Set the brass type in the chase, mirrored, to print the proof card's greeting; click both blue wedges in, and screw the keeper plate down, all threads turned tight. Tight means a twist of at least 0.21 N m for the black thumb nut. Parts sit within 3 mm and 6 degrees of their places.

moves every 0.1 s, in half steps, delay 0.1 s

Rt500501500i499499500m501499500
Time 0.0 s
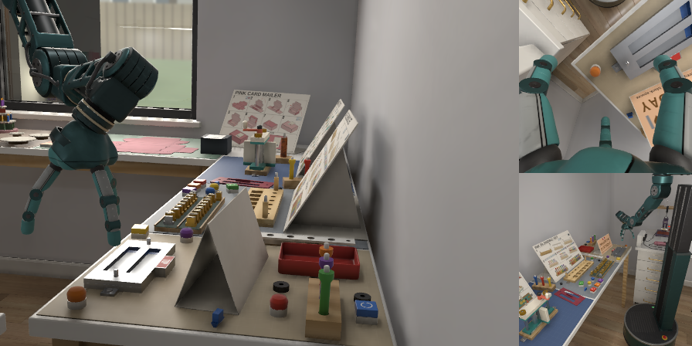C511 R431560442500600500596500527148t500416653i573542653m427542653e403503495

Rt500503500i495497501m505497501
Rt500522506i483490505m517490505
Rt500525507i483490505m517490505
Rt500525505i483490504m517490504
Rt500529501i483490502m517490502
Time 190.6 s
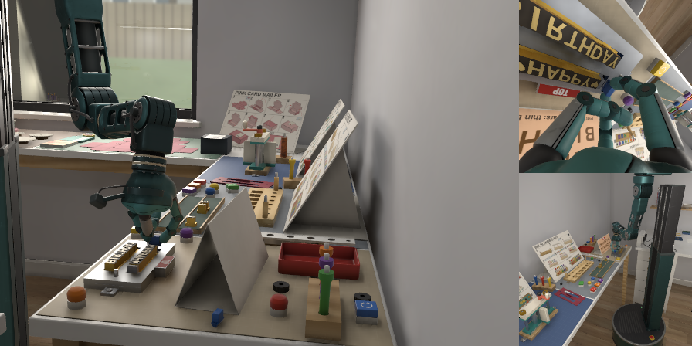C511 R449580486499591540508460591026t500530607i515509653m485509652e408522529

R499506496502506499500
R499508496
R501508498500502500500
R501506498
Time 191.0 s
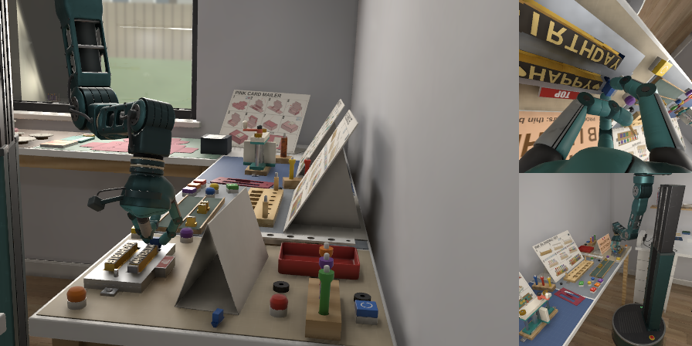C511 R449581486501591542510458590026t500530607i515509653m485509652e408522529

R500506500
R500506500
R500506500
R500504500
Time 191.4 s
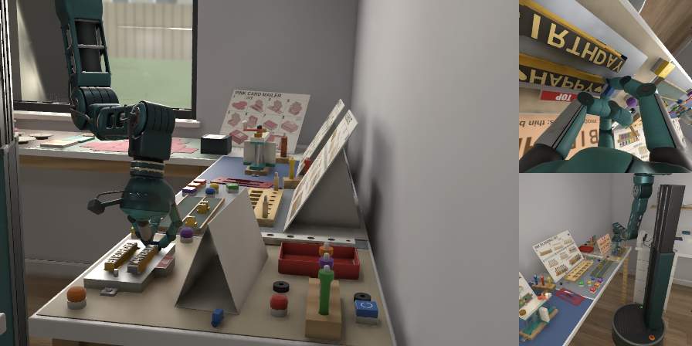C511 R449583485501591541510459590026t500529607i515509653m485509652e408522528

hold
R500502500
hold
hold
Ri498499500m502499501
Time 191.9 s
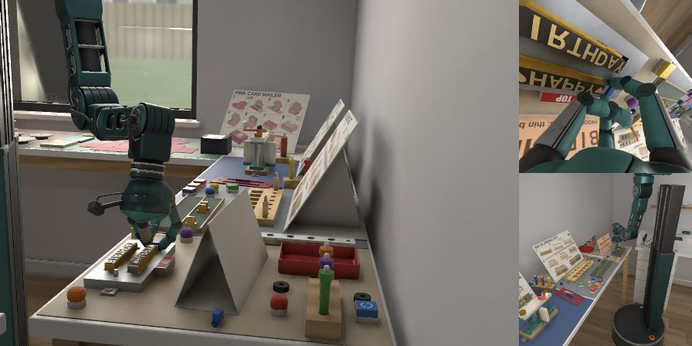C511 R449583485501591541510459590026t500530607i515509653m485509652e408522528

Ri505503500m495503501
Ri507504499m492505500
Ri507504499m493504499
Rm493504499
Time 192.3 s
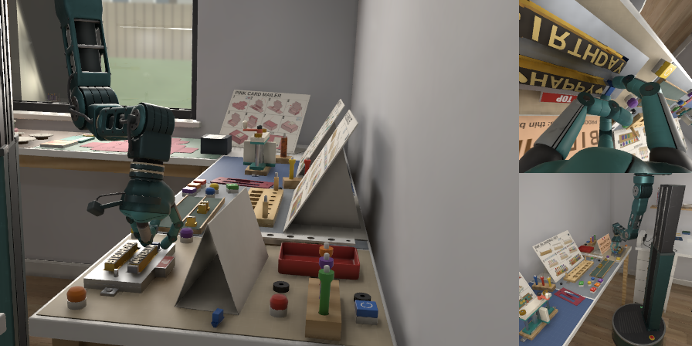C511 R449583485501591541510459590035t500530607i521512652m479512652e408522528

Ri501500500m498501500
Ri498499500m501499500
hold
Rm502499501
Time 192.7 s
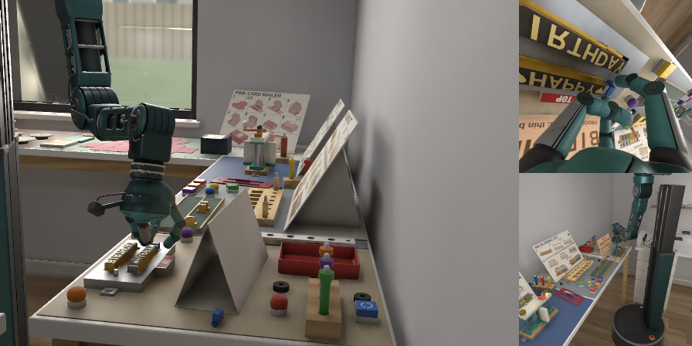C511 R449583485501591541510459590036t500530607i521512652m478512652e408522528

hold
hold
R500486500m501499500
R502474501
R511476497
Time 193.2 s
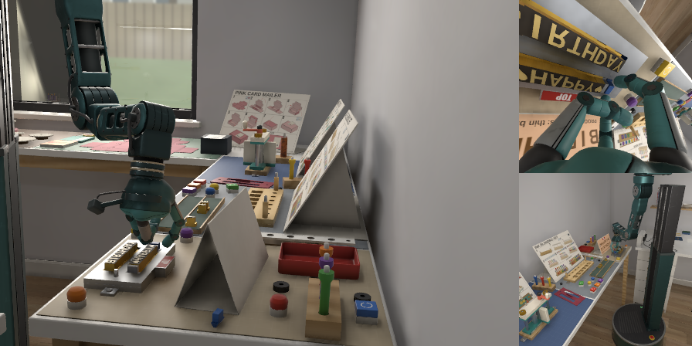C511 R449581485501591541510459591034t500530607i521512652m480512653e408522528

R521486493
R525498492
R521506491
R511512497
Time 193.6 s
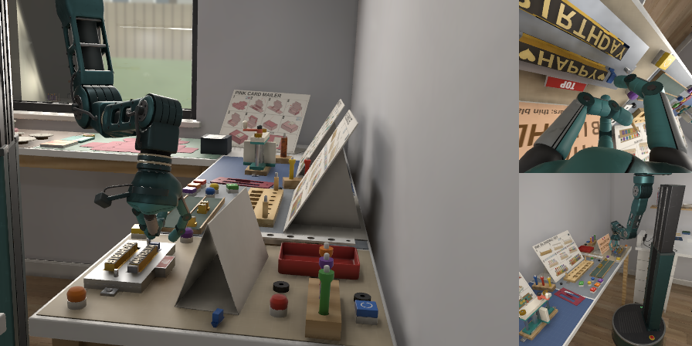C511 R453580484501591541510459590034t500530607i521512652m480512653e411521526

R504514499
R501514502
R501518504i499499501
R500520506i498499502
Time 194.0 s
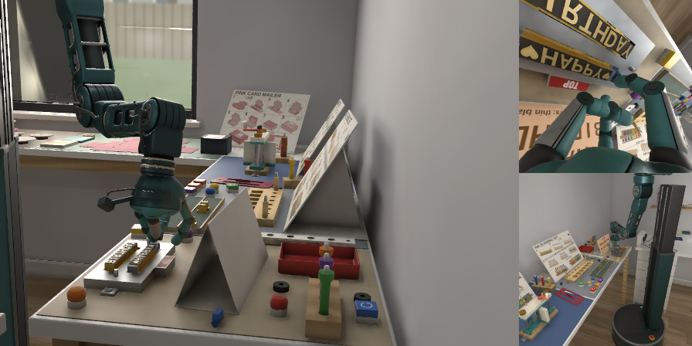C511 R454581484500591542510459590035t500530607i521512651m480512653e412520525

R501522504i496498502
Ri494496502
Ri493496501
Ri493496501
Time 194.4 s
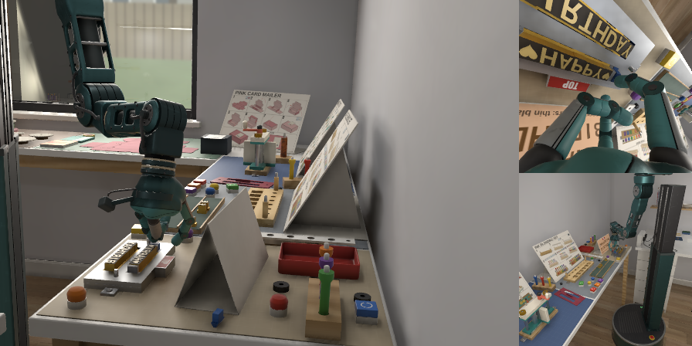C511 R454581484500591542511458590034t500530607i521512652m480512653e413520525

R501524504i493496501
R501522504
R501510502
R502496501i494497501
R502484499i496498501
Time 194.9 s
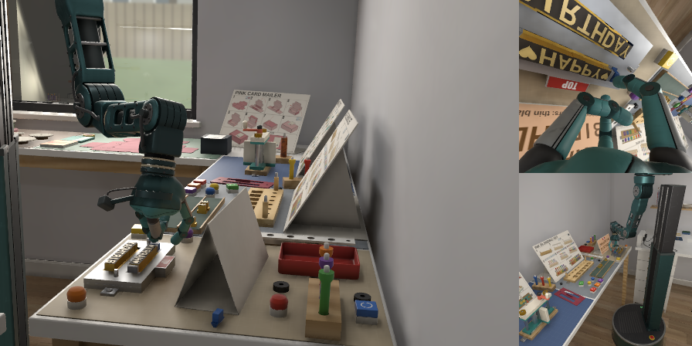C511 R453580484500591542511458590032t500529607i518510654m480512653e412521525

R502476501i498499499
R498482501i503502499
R498492501i504503499
hold
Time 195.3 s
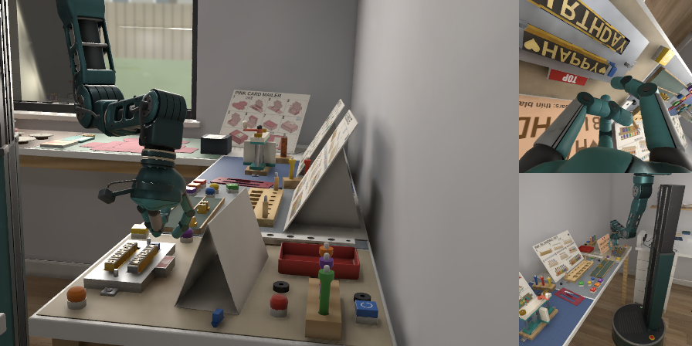C511 R454577484501591541510459591032t500530607i518510653m480512653e412521525

Ri503502500
hold
hold
hold
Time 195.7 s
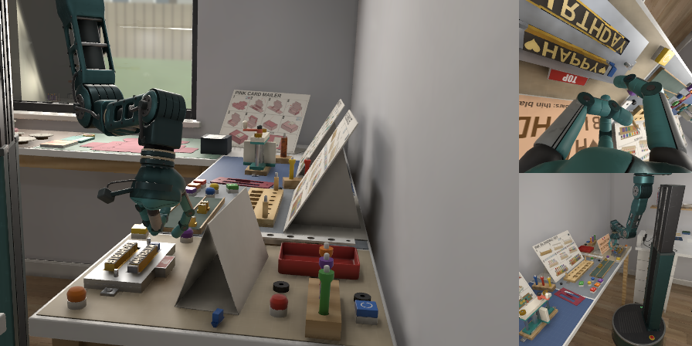C511 R454577483501591541510459590034t500530607i520512653m480512653e412521525

hold
R501484502
R509466505500496500500
R533448509496488499500
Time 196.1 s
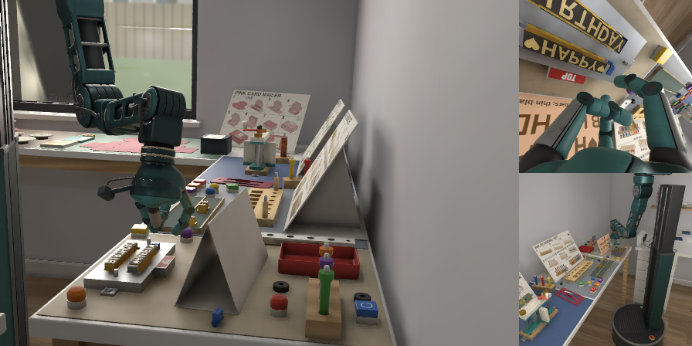C511 R454574484500591541510459591034t500530607i521512653m480512653e412521525

R557434518492480498500
R580416526488472497500
R591406531486468496500
R591408533486468496500
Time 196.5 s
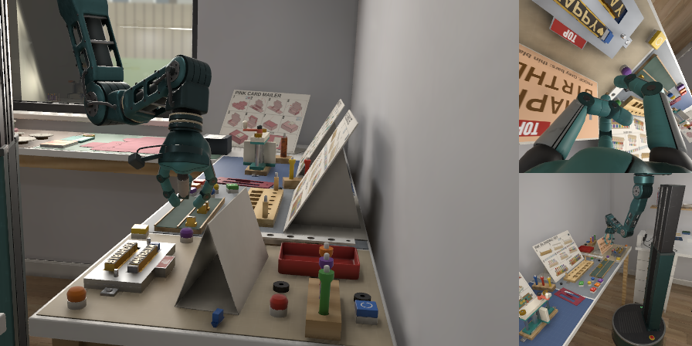C511 R469557488496594533492466594034t500530607i521512653m480512653e421518525

R579418528488470497500
R565432522493476496500
R548448515495482496500
R530468510497488497500
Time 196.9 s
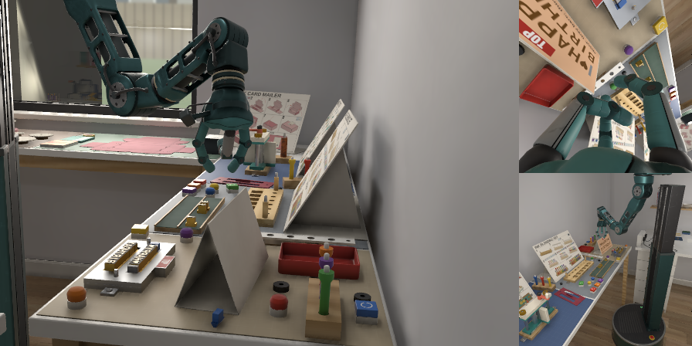C511 R483543493492596526475473593034t500530607i521512653m480512653e432513524

R517482507
hold
R502498501
hold
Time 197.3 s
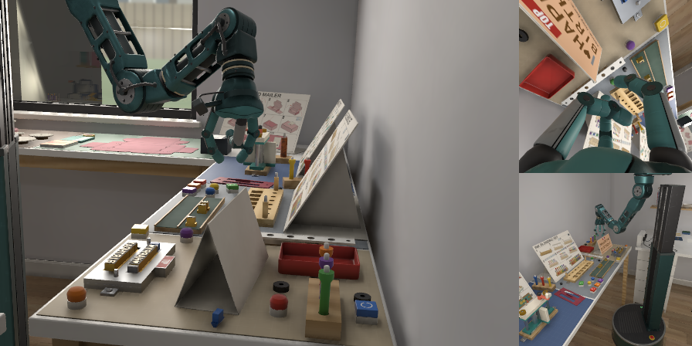C511 R485541494492597525472474592034t500530607i521512653m480512653e434512524

hold
B500500499
B503500493
B509500482
B516500468
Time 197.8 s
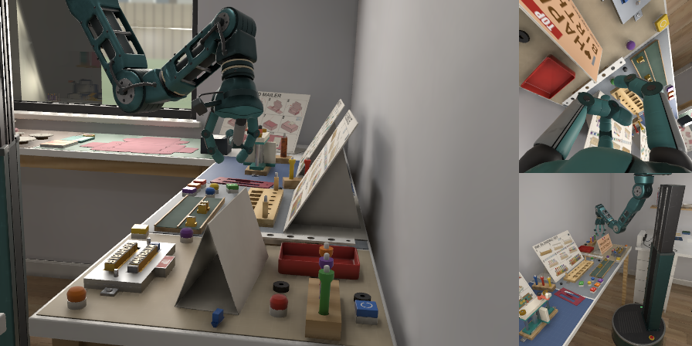C511 R485540492493597525474474593034t500530607i521512653m480512653e435512523

R504502499 B523499455
B528499443
B533498435
R501502498 B537498428
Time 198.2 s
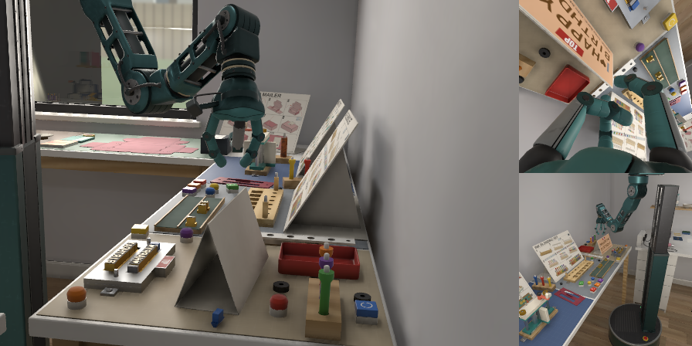C511 R487541478497597526488474596034t500530607i521512653m480512653e442512517

B539497422
R499500498 B540497419
B540497420
B539497424
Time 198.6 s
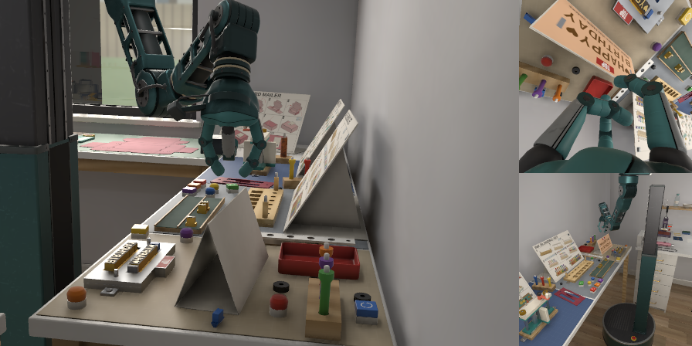C511 R486541457503597526510474596034t500530607i521512653m480512653e451512505

B536497428
B533498435
B528498445
R499500502 B523499455
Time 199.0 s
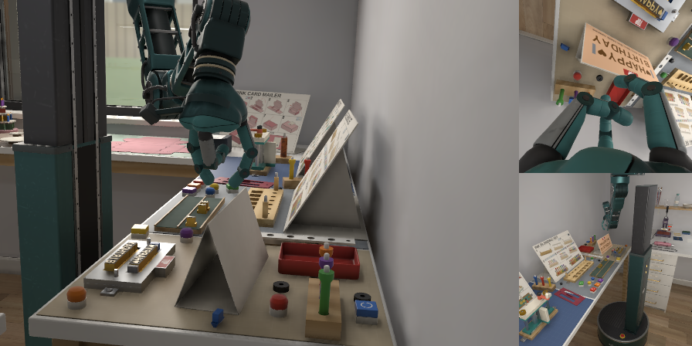C511 R481541440508597525528474592034t500530607i521512653m480512653e456512494

B516499468
B510499482
hold
R499498504
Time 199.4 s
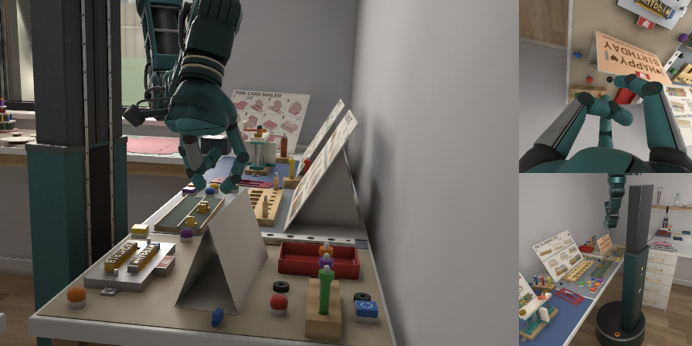C511 R480541434509597525534474590034t500530607i521512653m480512653e457512490

hold
hold
hold
hold
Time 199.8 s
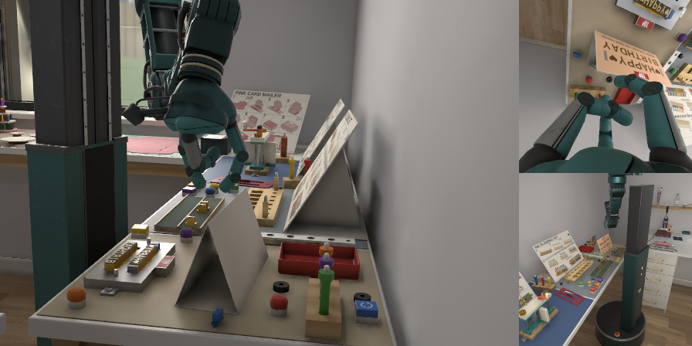C511 R480541435509597524534474590034t500529607i521512653m480512653e457512490

hold
hold
B500500500
hold
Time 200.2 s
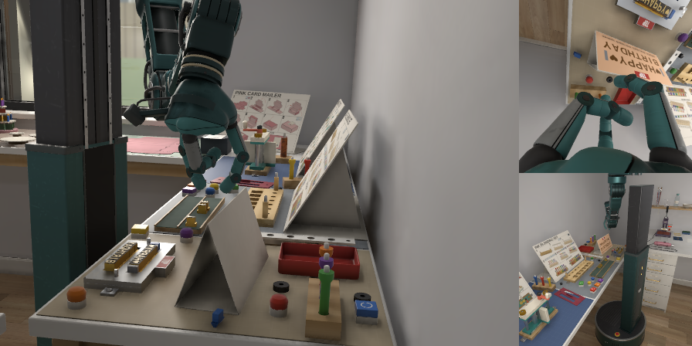C511 R480541435509597524534474590034t500530607i521512653m480512653e457512490

hold
hold
hold
hold
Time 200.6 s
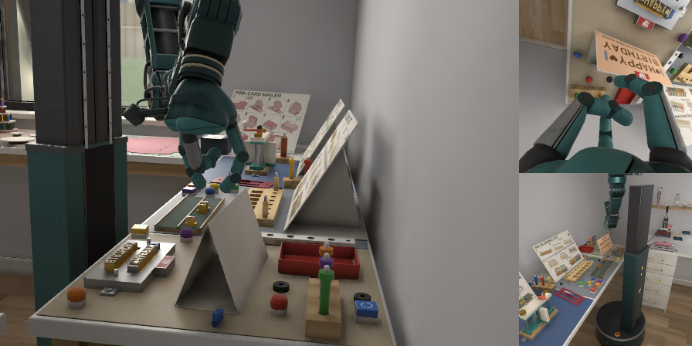C511 R480541435509597524534474590034t500530607i521512653m480512653e457512490

R504508486
R510522472502500499500
R515540461
R514558456502498499500
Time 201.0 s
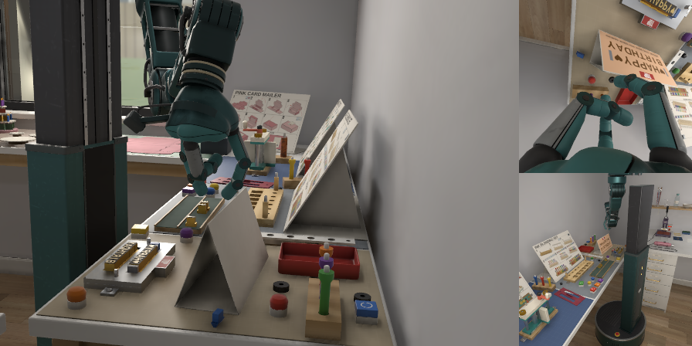C511 R481545430510596526534472590034t500530607i521512653m480512653e458510487

R512586462
R510608472
R507616481500500500500
R505606483
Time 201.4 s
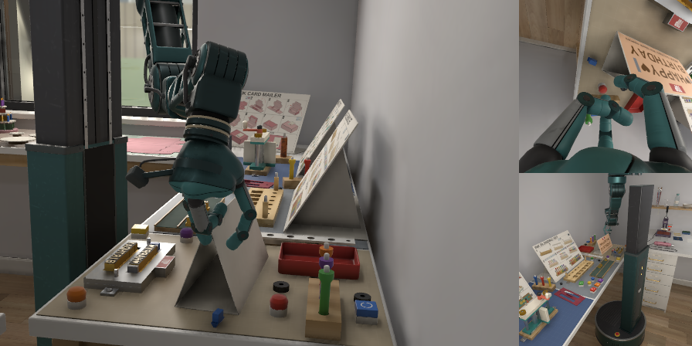C511 R484565424510596528533470590034t500530607i521512653m480512653e459508485

R503586488
R502564494
R501542498
R500524500
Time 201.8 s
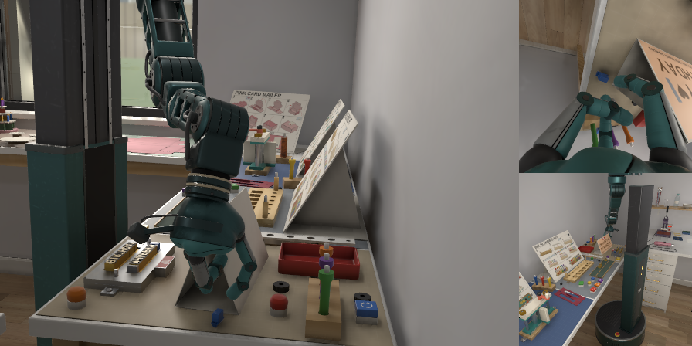C511 R484580422510596528533471590034t500529607i521512653m480512653e460505482

R500510500
hold
R500500500501500498500
hold
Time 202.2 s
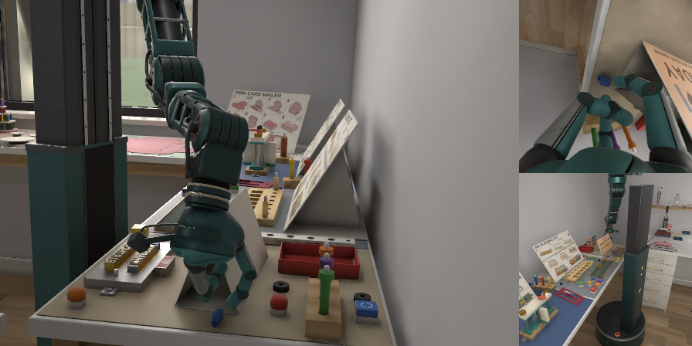C511 R484581422510596527533471590034t500530607i521512653m480512653e460505482

R500500500500500500500
hold
hold
hold
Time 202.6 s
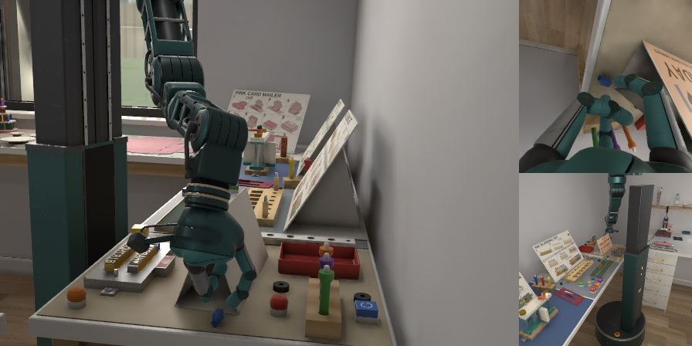C511 R484581422510596527533471590034t500530607i521512653m480512653e460505482

R498510499500502500500
R499522498
R499524498500502500500
R501520498
R500512500
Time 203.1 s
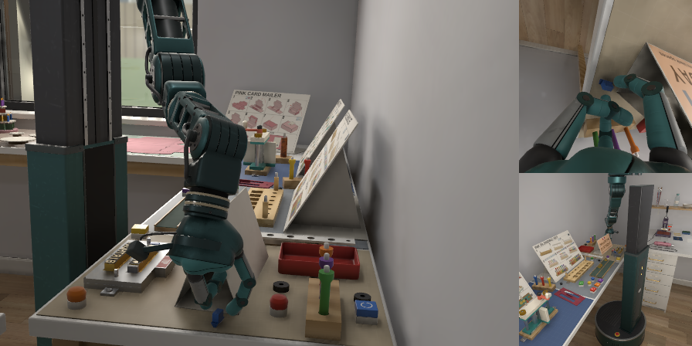C511 R484585422510596528534471589034t500530607i521512653m480512653e461503480

hold
hold
R499500502i492495500m508496501
Ri493496501m507496501
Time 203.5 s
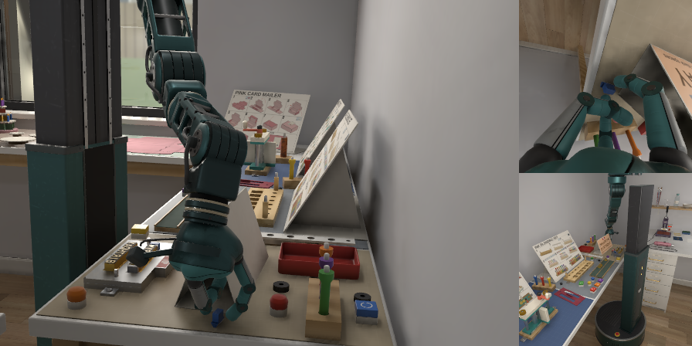C511 R484586422510596527534471589034t500530607i520512653m480512653e461503480

Ri493496501m508496500
Ri493496499m507496499
hold
Ri494497499m505497499
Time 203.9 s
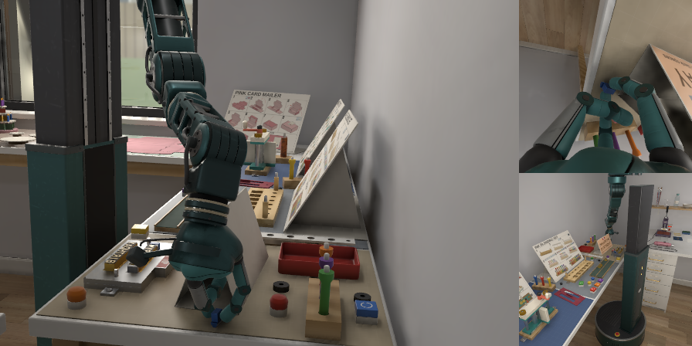C511 R484586422510596527534471589022t500530607i513507654m488507654e461503480

Ri492495497m507496497
Ri489494496m509495496
Ri487492494m511493494
Ri486492492m513493492
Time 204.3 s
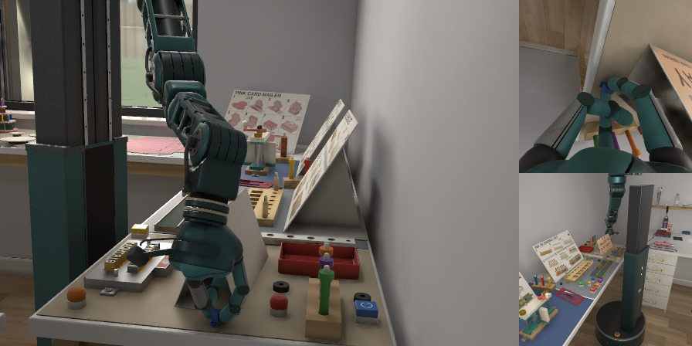C511 R484586422510596527534471589020t500530607i511506654m489507654e461503480

Rt500500498m514492492
hold
R500498500
R498490499
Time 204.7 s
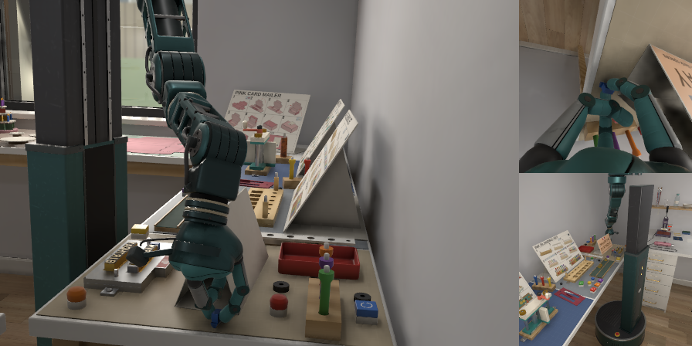C511 R484586422510596527534471589019t500530605i510506654m489506654e461503480

R494478500
R481472503
R462472508502496501500
R441480511502494501500
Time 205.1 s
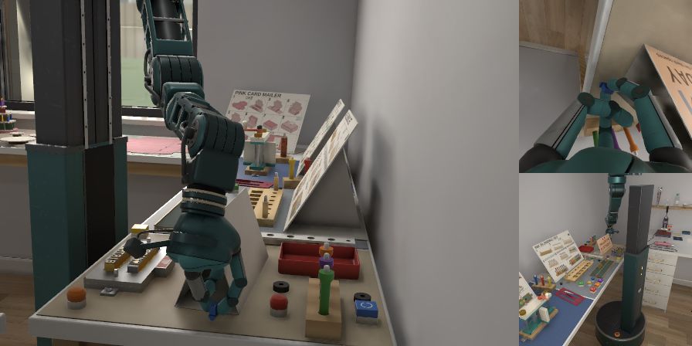C511 R481581422510596527534471590019t500529605i510506654m489506654e458507483

R426488513501494502500
R416496519503492503500
R417500523503492503500
R421504530503490503500
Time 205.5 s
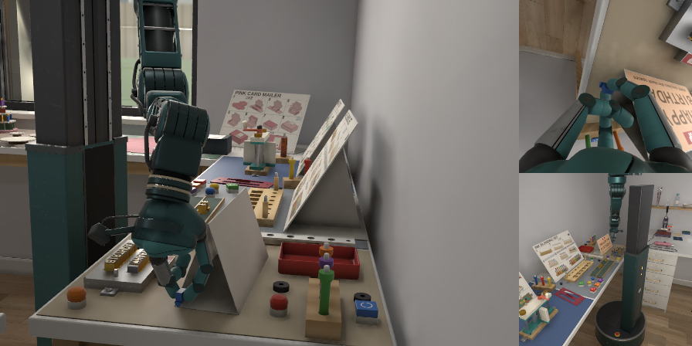C511 R466579426508595529529470591019t500530605i510506654m489506654e449513489

R430508537501490502500
R446514537501492502500
R462520533502494501500
R480518519502496501500
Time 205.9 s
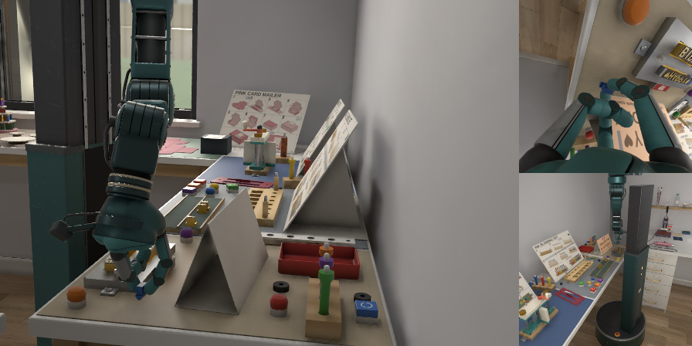C511 R453581433505595530524469592019t500530605i510506654m489506654e444517497

R491516510
R498510501
hold
hold
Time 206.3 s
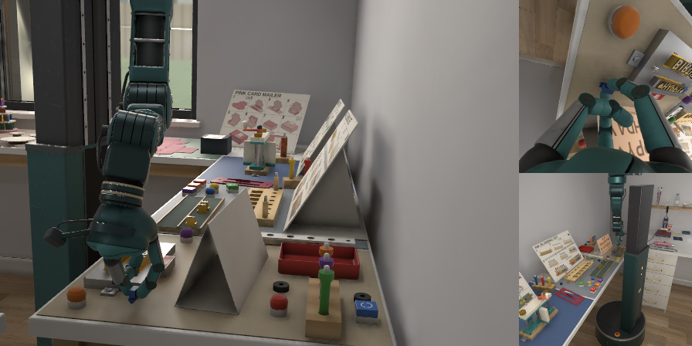C511 R451584435504595531523469592019t500529605i510506654m489506654e444518498

hold
hold
R499502502499502502500
R499504502499504504500
R501506502
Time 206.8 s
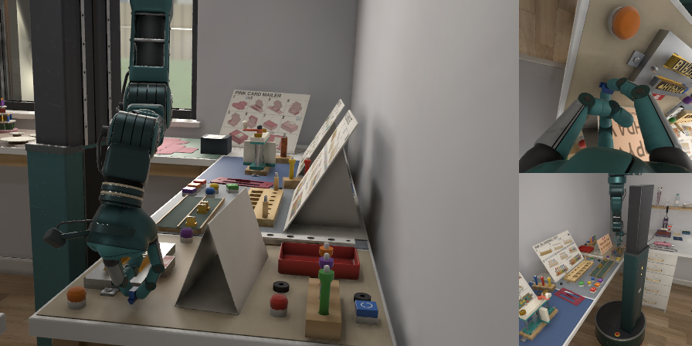C511 R451584435503595531524469592019t500530605i510506654m489506654e444518499

R502508501
hold
R500504500
hold
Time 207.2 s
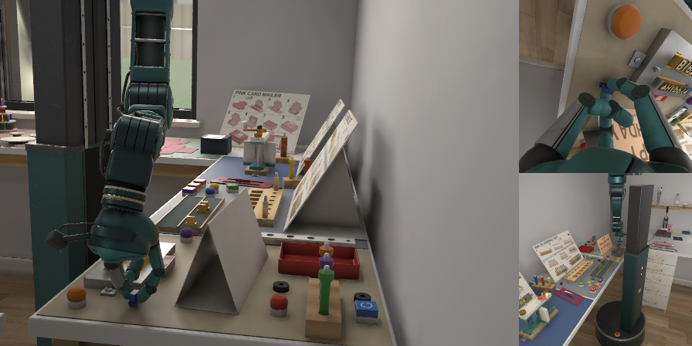C511 R451585435503595531525470592019t500529605i510506654m489506654e444518498

hold
hold
Rt500499499i507504499m493504499
hold
Rt500499500i507504499m493504499
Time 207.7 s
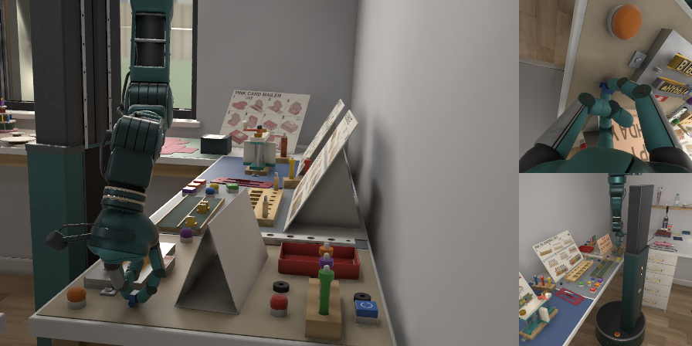C511 R451586435503595531525470592024t500529604i514508653m486508653e444518499

Rt500500501i509505500m491505500
Rt500501502i505503501m495503501
Rt500501502i502501500m498501500
hold
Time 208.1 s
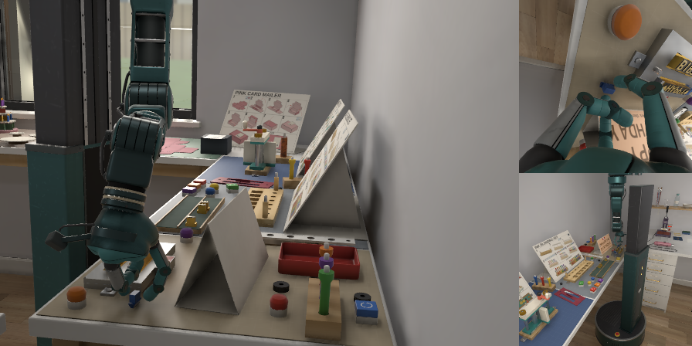C511 R451586435503595531525470592035t500530606i520512653m479512653e444518499

hold
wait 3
R500486500500502500500
R498472499500508500500
R496466501501528498500
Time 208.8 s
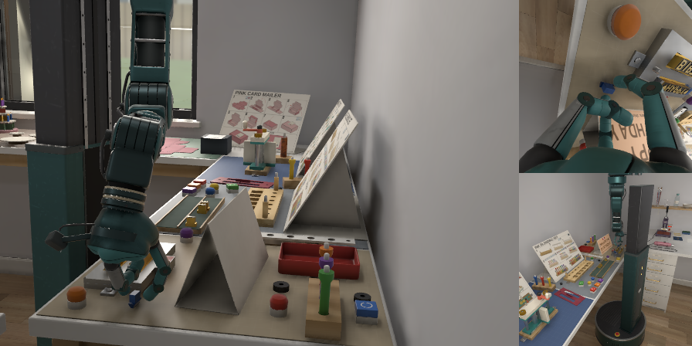C511 R451584435503595530526470592034t500530606i520512653m479512653e444518499

R495468505503552497500
R494474507505572495500
R492480506506584493500
R492488506505588491500
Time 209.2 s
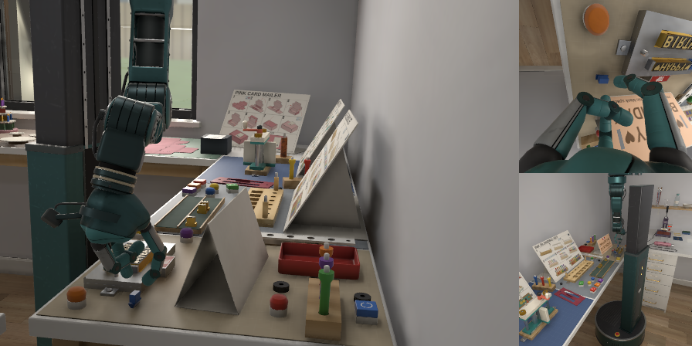C511 R450578436518594528559467574035t500530606i520512653m479512653e443518498

R494494507502590492500
R495498509502588492500
R494500509502588492500
R494504507500582492500
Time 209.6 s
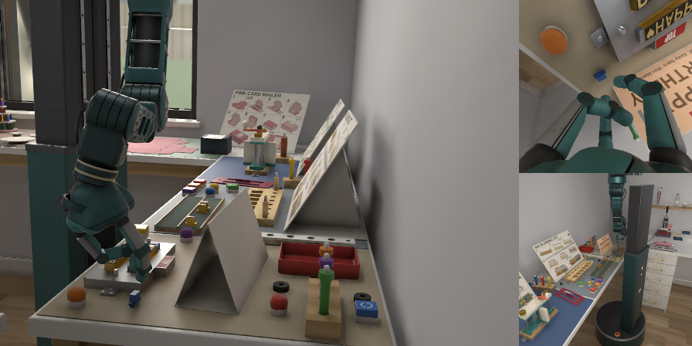C511 R449576437537592511589461524034t500530606i520512653m479512653e440519501

R496506507500570494500
R498512506499550496500
R499518502499530498500
R499520502500514500500
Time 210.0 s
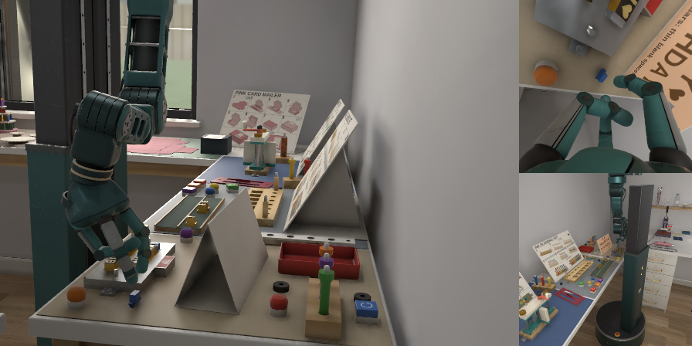C511 R449578438542591493589458484034t500530606i520512653m479512653e439521505

R500516500
R500510500500500500500
hold
R500500500
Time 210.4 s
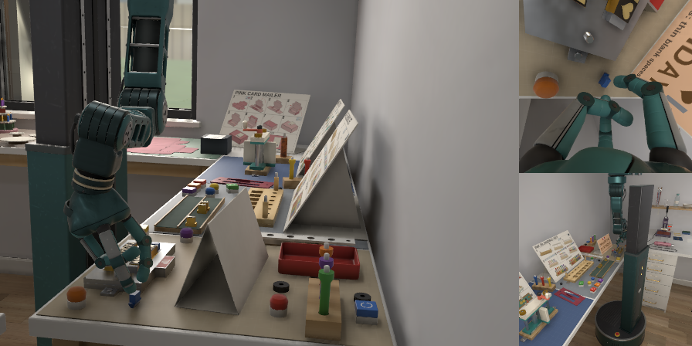C511 R449581438541591491589458481034t500530606i520512653m479512653e439521505

hold
hold
hold
hold
R500512500
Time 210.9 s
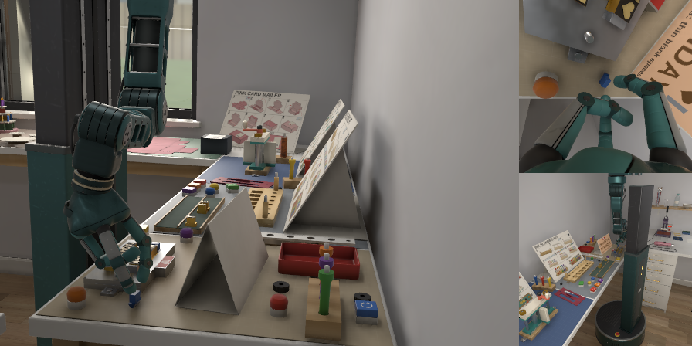C511 R449581438541591491589458481034t500530606i520512653m479512653e439521505

R500522500
R500524500
R500520500
R500512500
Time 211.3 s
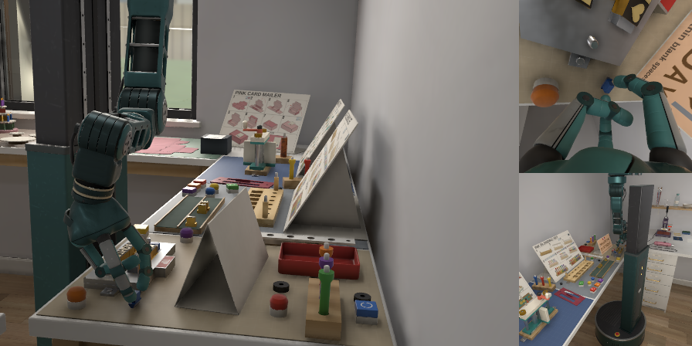C511 R449586438541591491589458481034t500530606i520512653m479512653e439521505

hold
R500500500
hold
Ri494496500m507496500
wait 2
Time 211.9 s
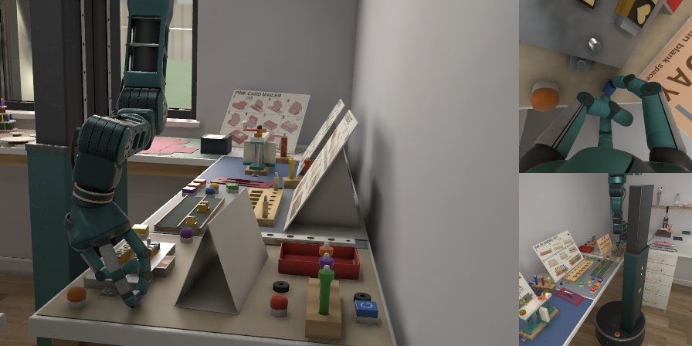C511 R449586438541591491589458481029t500530606i517510653m483510653e439521505

Ri497498499
Ri495497498m505497498
Ri493496498m507496498
Ri491495497m508495497
